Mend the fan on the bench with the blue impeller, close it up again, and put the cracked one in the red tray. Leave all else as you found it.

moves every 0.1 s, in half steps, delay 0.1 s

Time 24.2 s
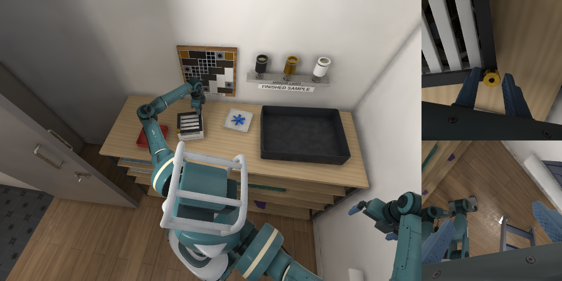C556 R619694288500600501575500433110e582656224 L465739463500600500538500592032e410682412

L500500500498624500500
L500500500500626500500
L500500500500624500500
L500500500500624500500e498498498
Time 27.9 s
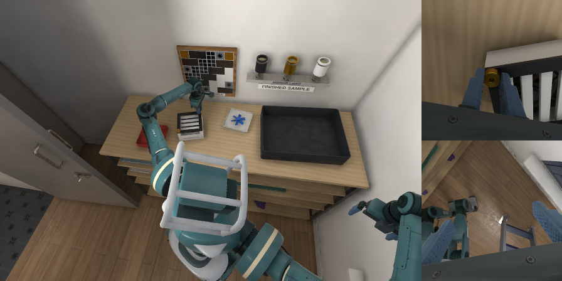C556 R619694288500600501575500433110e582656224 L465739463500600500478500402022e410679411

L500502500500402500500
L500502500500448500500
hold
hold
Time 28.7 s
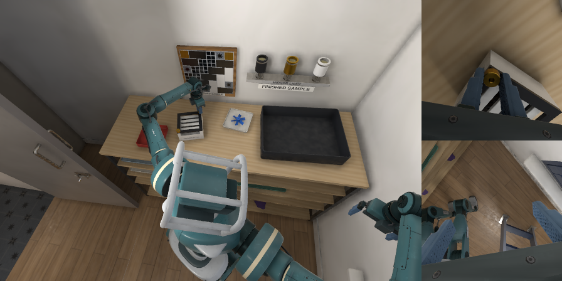C556 R619694288500600501575500433110e582656224 L465739463500600500544500410028e410680411

hold
L500498500500528500500
L500498500500574500500e502494500
L500498500500610500500
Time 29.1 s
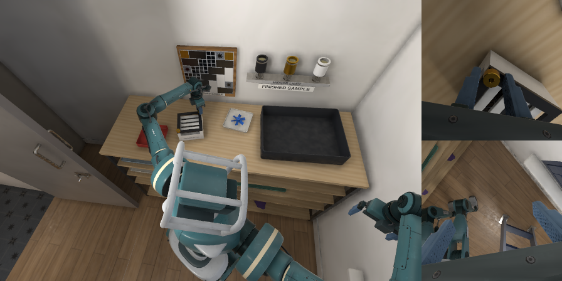C556 R619694288500600501575500433110e582656224 L465739463500600500538500407032e410680411

L500498500500622500500
L500500500500624500500
L500500500500624500500
L500500500500624500500
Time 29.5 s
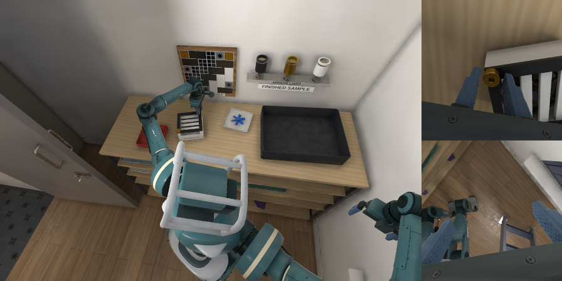C556 R619694288500600501575500433110e582656224 L465739463500600500458500409032e410680411

L500500500500624500500e502496500
L500500500500624500500
L500498500500624500500
L500500500500624500500
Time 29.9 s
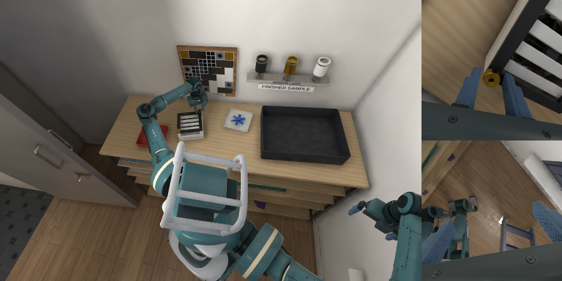C556 R619694288500600501575500433110e582656224 L465739463500600500403500475032e410680411

L500502500500624500500
L500500500500624500500
L500500500500624500500e500498500
L500500500500624500500
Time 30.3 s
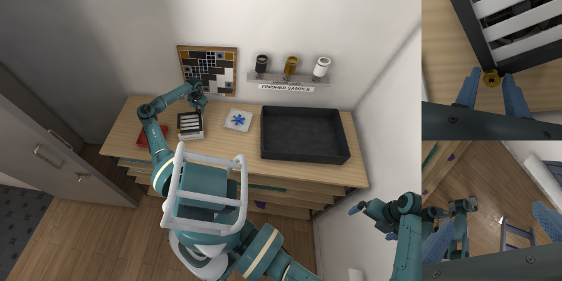C556 R619694288500600501575500433110e582656224 L465739463500600500420500559032e410682412

L500500500500624500500
L500500500498624500500
L500500500500624500500
L500500500500626500500e500500500
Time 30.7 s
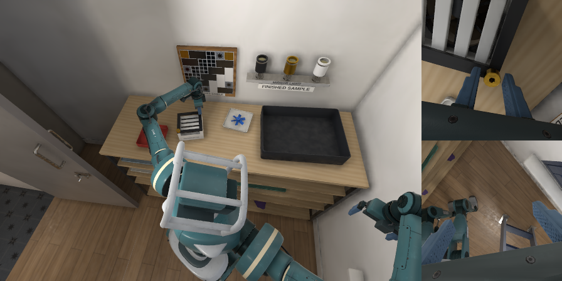C556 R619694288500600501575500433110e582656224 L465739463500600500495500600032e410682412

L500500500500624500500
L500500500500624500500
L500500500500624500500
L500500500498624500500e502498500
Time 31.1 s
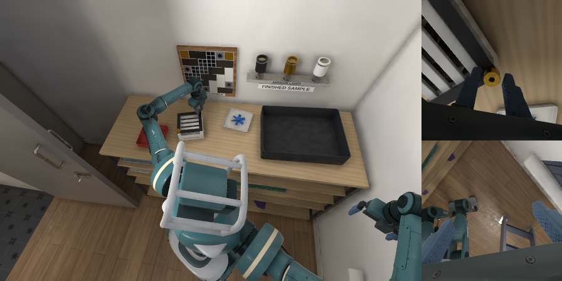C556 R619694288500600501575500433110e582656224 L465739463500600500574500567032e410682412

L500500500498624500500
L500500500500624500500
L500500500500624500500
L500500500500598500468
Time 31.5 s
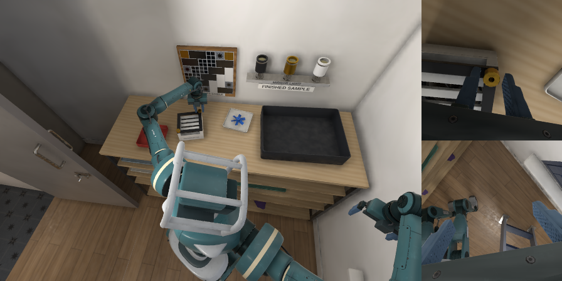C556 R619694288500600501575500433110e582656224 L465739463500600500599500485032e410683412

L500500500500552500500
hold
hold
hold
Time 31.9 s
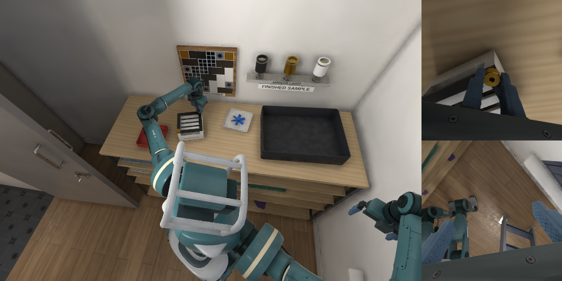C556 R619694288500600501575500433110e582656224 L465739463500600500582500443021e410683412

hold
L500502500500472500500e502492500
L500502500500426500500
L500502500500390500500
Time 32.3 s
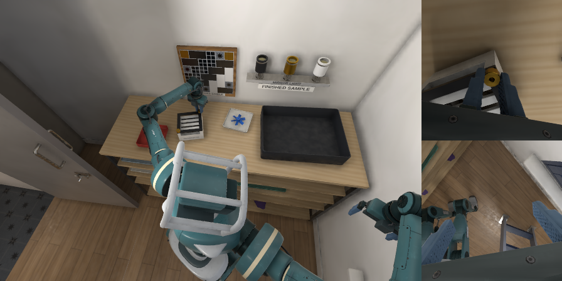C556 R619694288500600501575500433110e582656224 L465739463500600500589500455020e410683412

L500502500500378500500
L500502500500376500500
L500502500500376500500e502494500
L500502500500376500500
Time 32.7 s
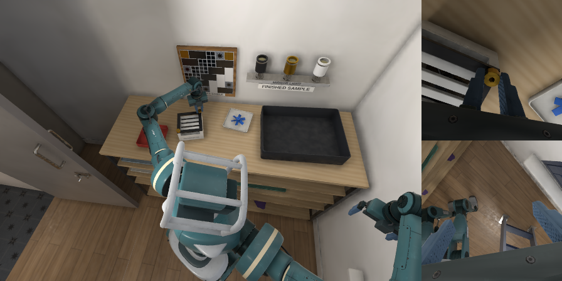C556 R619694288500600501575500433110e582656224 L465739463500600500592500538020e410683412

L500502500500376500500
L500502500500376500500
L500502500500376502500
L500502500500376502500e502496500
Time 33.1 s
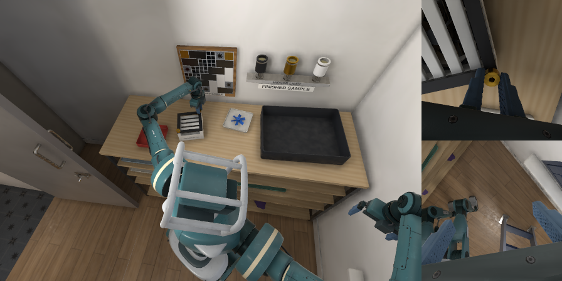C556 R619694288500600501575500433110e582656224 L465738463500600500529500596020e410682412

L500502500500376500500
L500502500500376500500
L500502500500376500500e502494500
L500502500500376500500
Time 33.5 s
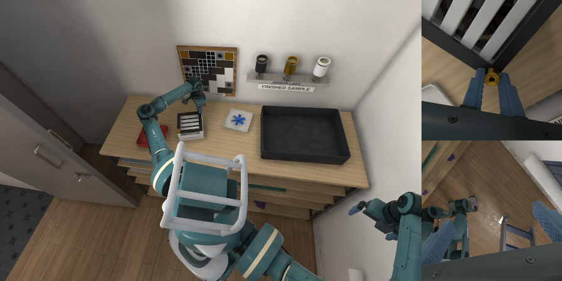C556 R619694288500600501575500433110e582656224 L465738463500600500444500583020e410682412

L500502500500376500500
L500502500500376500500
L500502500500376502500e504494501
L500502500500376502500
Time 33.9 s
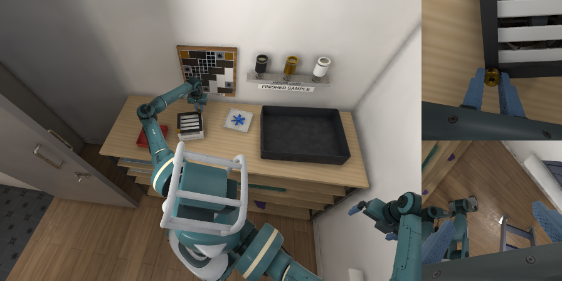C556 R619694288500600501575500433110e582656224 L465738463500600500400500509020e410681411

L500502498500376500500
L500502500500376500500
L500502500500376500500e502494500
L500502500500376500500
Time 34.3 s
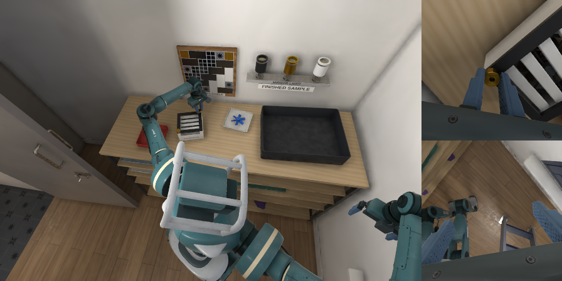C556 R619694288500600501575500433110e582656224 L465738463500600500430500429020e410680411

L500502500500376500500
L500502500500376500500
L500502500500376500500e502494500
L500502500500402500500
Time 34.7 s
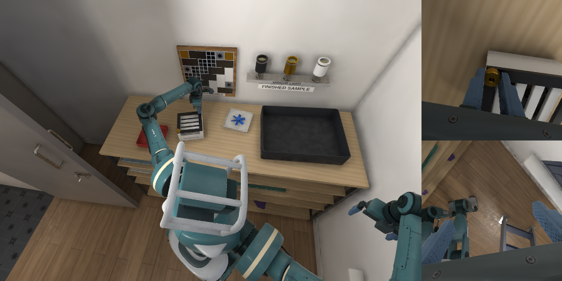C556 R619694288500600501575500433110e582656224 L465738463500600500510500401020e410680411

L500502500500448500500
hold
hold
hold
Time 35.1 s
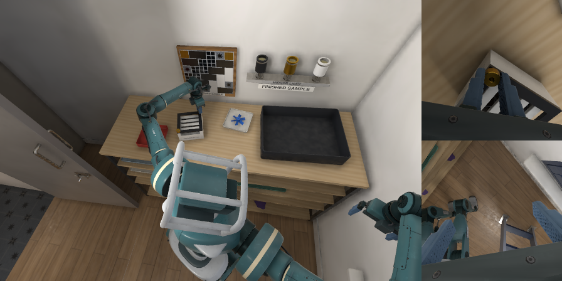C556 R619694288500600501575500433110e582656224 L465738463500600500543500410020e410679411

L500502500500500500511
hold
hold
L500500500
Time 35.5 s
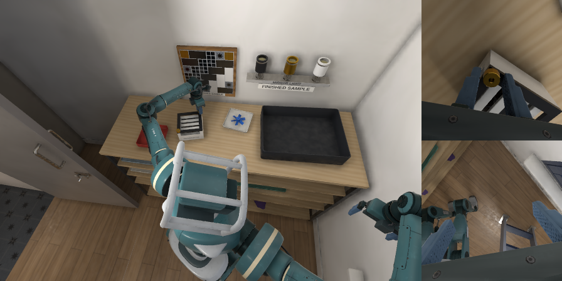C556 R619694288500600501575500433110e582656224 L465739463500600500543500410031e410679411

L500500500500526500500
L502498500500568500500
L502498500500600500500
L500498500500612500500
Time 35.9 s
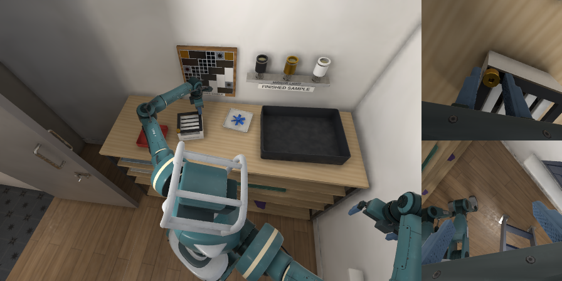C556 R619694288500600501575500433110e582656224 L465738463500600500514500401031e410679411

L498500500500614500500e500498500
L500500500500614500500
L502500500500614500500
L500500500500614500500
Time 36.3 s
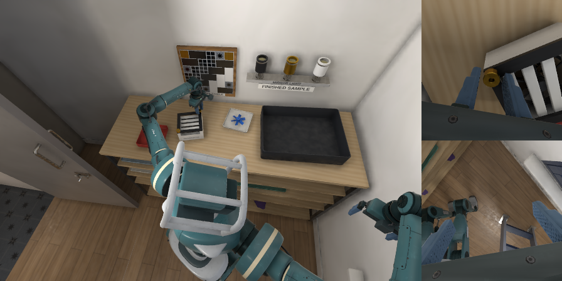C556 R619694288500600501575500433110e582656224 L465738463500600500438500422031e410680411

L498500502500614500500
L500500500500614500500
L502500500500614500500e502498500
L500500500500614500500
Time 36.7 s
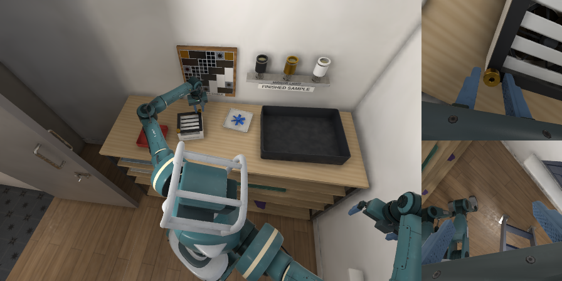C556 R619694288500600501575500433110e582656224 L465738463500600500400500492031e410681412

L500500500500614500500
L500500500500614500500
L500500500500614500500
L500500500500614500500e500498500
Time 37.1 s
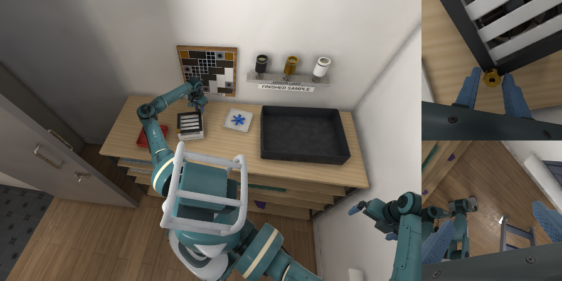C556 R619694288500600501575500433110e582656224 L465738463500600500426500567031e410681412

L500502500500614500500
L500500500500614500500
L500500500498590500469
L500500500498548500500
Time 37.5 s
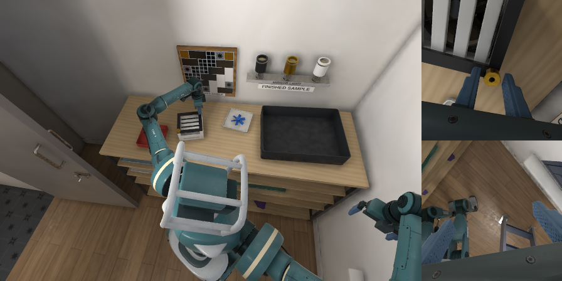C556 R619694288500600501575500433110e582656224 L465738463500600500496500600031e410682412

L500500500500514500500
hold
hold
hold
L500500500500476500500
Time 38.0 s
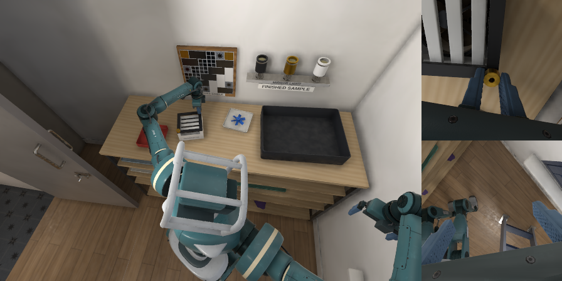C556 R619694288500600501575500433110e582656224 L465739463500600500509500600022e410682412

L500500500500434500500
L500502500500402500500e502494500
L500502500500390500500
L500502500500388500500
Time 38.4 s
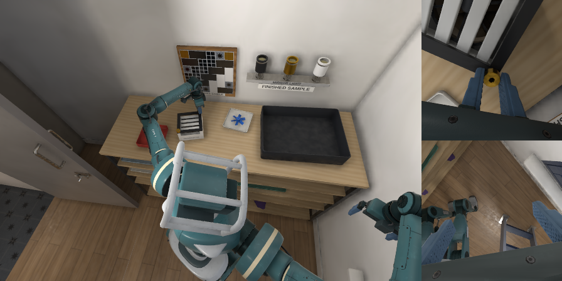C556 R619694288500600501575500433110e582656224 L465739463500600500460500592022e410682412

L500502500500388500500
L500502500500388500500
L500502500500388500500e502492500
L500502500500388502500
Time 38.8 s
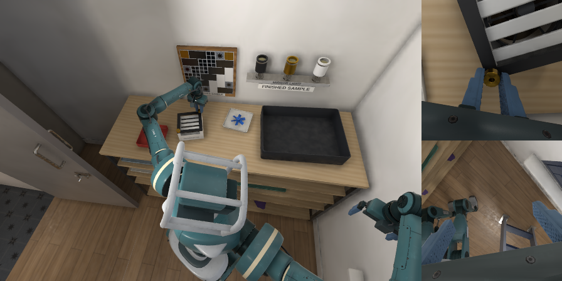C556 R619694288500600501575500433110e582656224 L465738463501600500406501535022e410681412

L500502500500388502500
L500502500500388500500
L500502500500390500500
L500502500500390502500
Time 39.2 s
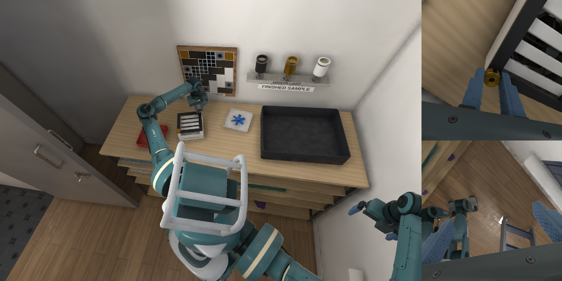C556 R619694288500600501575500433110e582656224 L465738463501600500409500458022e410680411

L500502500500388502500e504494501
L502502500500388500500
L500502500500388500500
L500498500500412500500
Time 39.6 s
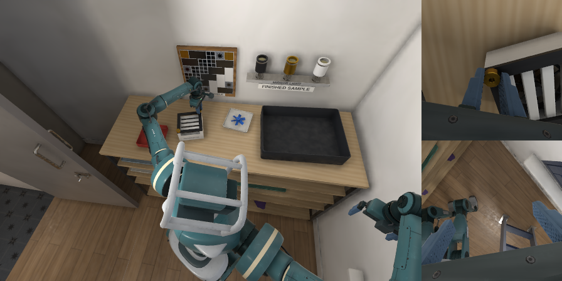C556 R619694288500600501575500433110e582656224 L465738463500600500467500406022e411680411

L500494500500454500500
L500492500
hold
hold
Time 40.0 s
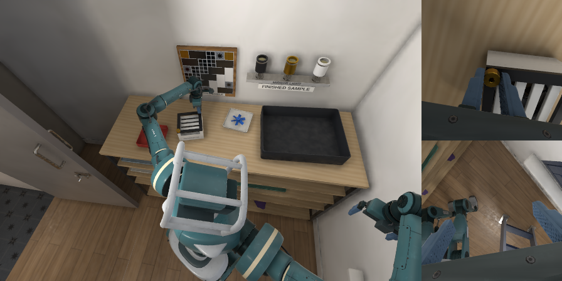C556 R619694288500600501575500433110e582656224 L465737463500600500496500400022e410680411

hold
L502480500
L502466500500506500500
L512470504500532500500e512482502
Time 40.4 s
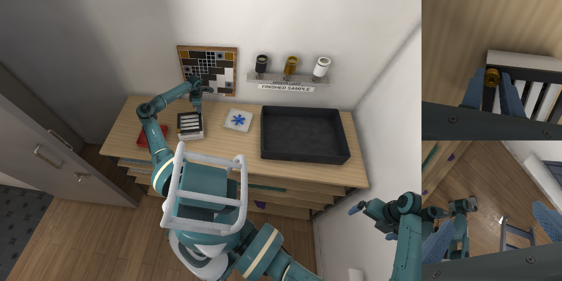C556 R619694288500600501575500433110e582656224 L465735463500600500496500400022e410680411

L519488505500560500500
L531502509500588500500
L535510510500608500500
L539518510500618500500
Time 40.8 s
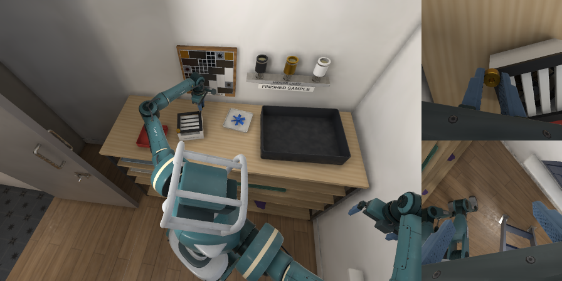C556 R619694288500600501575500433110e582656224 L470733464500600500450500413022e414677412

L539526510500618500500
L539530510500618500500e539504512
L539532510500620500500e537506510
L537534510500620498500e535510510
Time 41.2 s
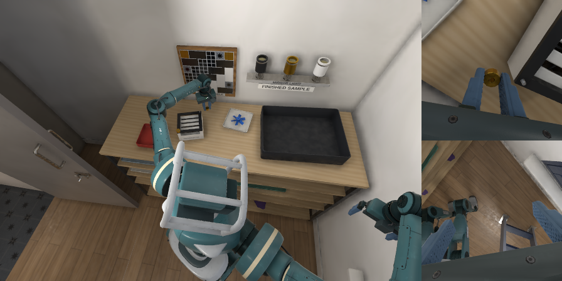C556 R619694288500600501575500433110e582656224 L478738467500600499402500480022e422679415

L537538510500620498500
L537542510500620500500
L539550510502618500500
L533564507500604500500
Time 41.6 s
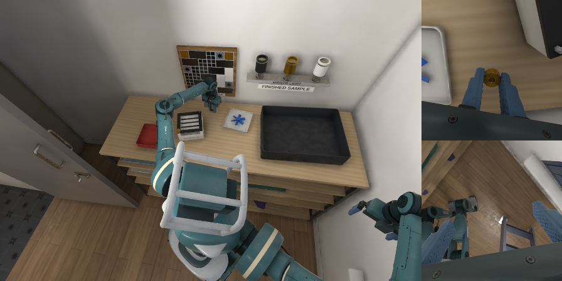C556 R619694288500600501575500433110e582656224 L486747468500600499421500561022e430682418

L527574506500584500500
L515562504500550498500
L506542501
L500520500
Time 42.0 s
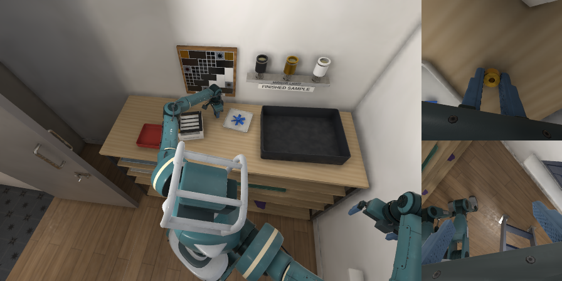C556 R619694288500600501575500433110e582656224 L491760470500600500460500592022e437688419

L498506500500500500500
hold
L500500500
L500500500500500500510
L500500500500500500509
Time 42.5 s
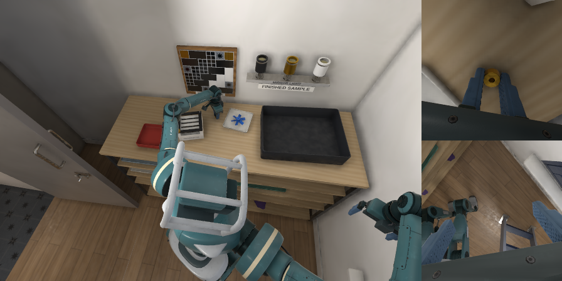C556 R619694288500600501575500433110e582656224 L490762470500600500460500592022e437690419

hold
hold
L500496500
L500474500
L498446498500504500500
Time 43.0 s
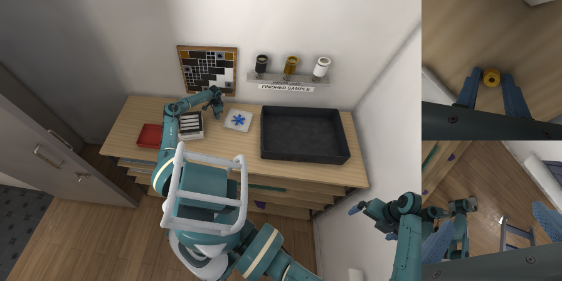C556 R619694288500600501575500433110e582656224 L490761469500600500460501592031e437690419

L489416492500516500500
L478398484500530500500e463454492
L460392471500554500500e443452487
L444402457500576500504
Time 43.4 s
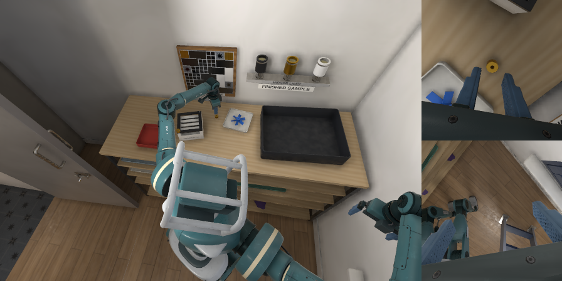C556 R619694288500600501575500433110e582656224 L487743467501600500475500597031e432683418

L429426446500596500500
L424448442498608502500
L421468439498614502500
L419482439498614500500
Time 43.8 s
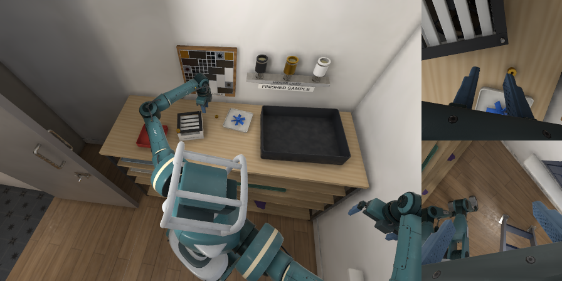C556 R618694288500600501575500433110e582656224 L473728456500600500543500590035e414679413

L417494438498614500500
L419500437498616502500
L419504437500616502500
L419506439500616500500
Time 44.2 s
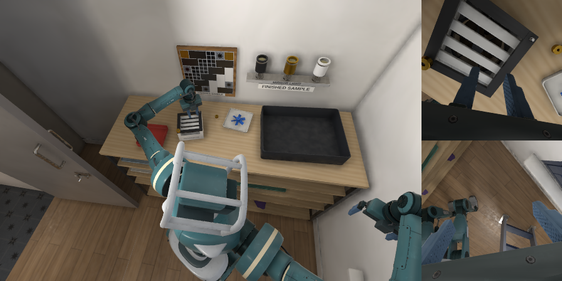C556 R619694288500600501575500433110e582656224 L456727444500600500595500530035e396686404

L417510438498614500500
L420516441498610502500e444554432
L435528449498592502500e455552440
L455534465498568500500e469538453
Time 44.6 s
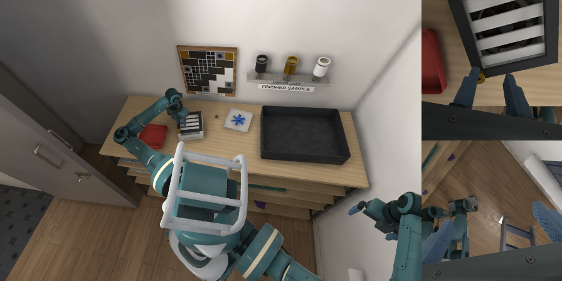C556 R619694288500600501575500433110e582656224 L439729431500600500588500453035e382695391

L475524480498536502500
hold
hold
L500500500500500500500
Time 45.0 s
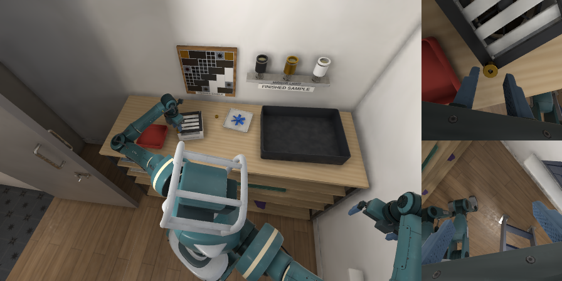C556 R619694288500600501575500433110e582656224 L435733428500600500575500434035e378701384

L500502500
hold
L500502500
L498512502
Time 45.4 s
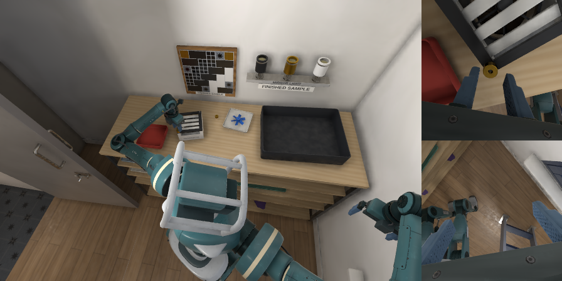C556 R619694288500600501575500433110e582656224 L435733428500600500575500434035e378701384

L498522502
L498528502
L498526500
L500518500
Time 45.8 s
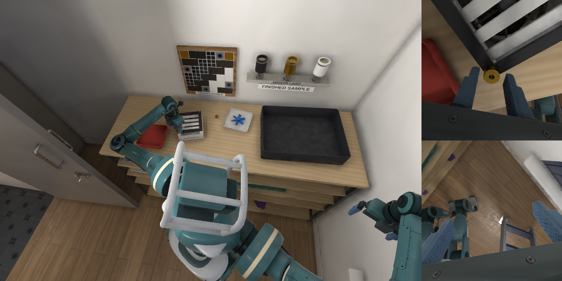C556 R619694288500600501575500433110e582656224 L434738428500600500575500434035e377701383

L500508500500500500465
L500504500
hold
hold
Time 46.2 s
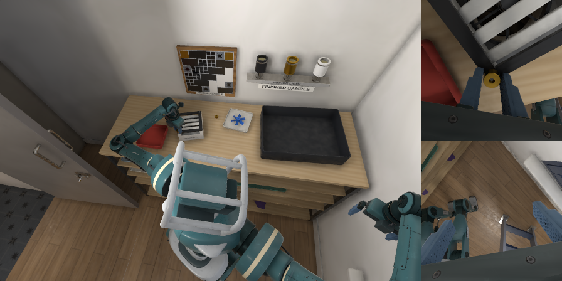C556 R619694288500600501575500433110e582656224 L434740428500600500575500434023e377701383

hold
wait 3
L500502500500496500500
L500504500500486500500
L500504500500458500500
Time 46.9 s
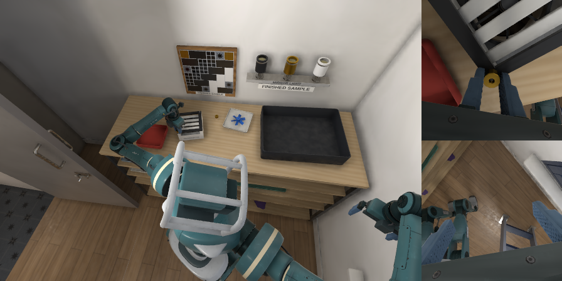C556 R619694288500600501575500433110e582656224 L434740428500600500576500435022e377701382

L500504500500436500500
L500504500500450500500e498504498
L500504500500478500500
hold
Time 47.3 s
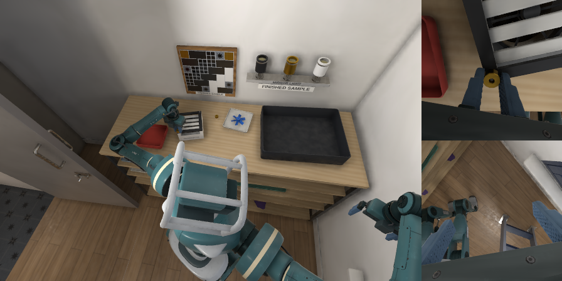C556 R619694288500600501575500433110e582656224 L434740428500600500593500463022e377701382

hold
L500504500500454500500
L500502500500406500500e498504498
L500502500500384500500
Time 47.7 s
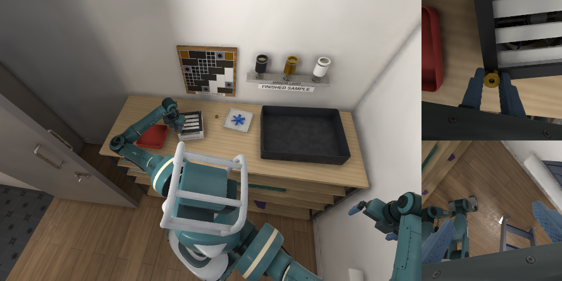C556 R619694288500600501575500433110e582656224 L434740428500600500599500484022e377701382

L500502500500382500500
L500502500500382500500e498502498
L500502500500382500500
L500502500500382502500e500506500
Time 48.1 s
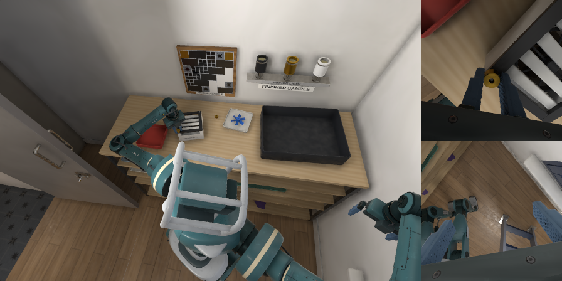C556 R619694288500600501575500433110e582656224 L434740428500600500578500562022e376701382

L500502500500382502500
L500502500500384500500
L500502500500384500500e500498500
L502502500500384500500
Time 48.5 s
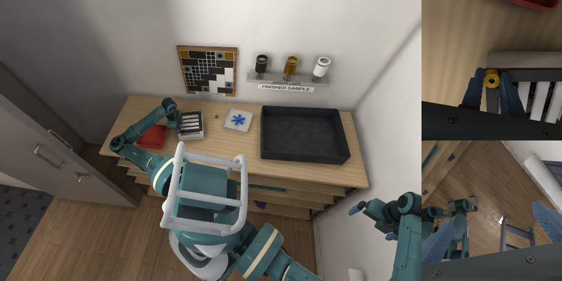C556 R619694288500600501575500433110e582656224 L434740428500600500506500600022e377701382

L502502500500382500500e500504500
L502502500500382500500
L500502500500382500500
L500502500500384500500e504502503
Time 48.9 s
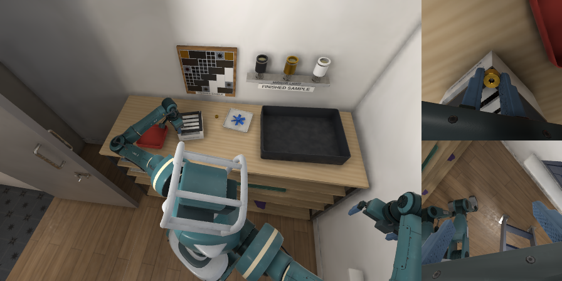C556 R619694288500600501575500433110e582656224 L434740428500600500430500571022e377702382

L500502502500384500500
L502502502500382500500
L502502502500382500500e502500502
L500502502500382500500
